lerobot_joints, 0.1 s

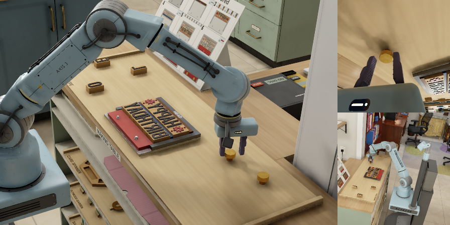R joints 34 39 -3 83 -17 69 -126, 529 -339 34, 0 0 -100, -94 34 0, 41. Torso joints 396. Camera -199 -1320 860, 43 75 -51, 88 -48 3
{"j1.pos": 33.9, "j2.pos": 38.5, "j3.pos": -3.0, "j4.pos": 82.7, "j5.pos": -17.1, "j6.pos": 69.4, "j7.pos": -126.2, "grip.pos": 56, "t1.pos": 395.8}

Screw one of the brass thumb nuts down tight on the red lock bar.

{"j1.pos": 33.9, "j2.pos": 38.5, "j3.pos": -3.0, "j4.pos": 82.7, "j5.pos": -17.1, "j6.pos": 69.4, "j7.pos": -126.2, "grip.pos": 1, "t1.pos": 395.8}
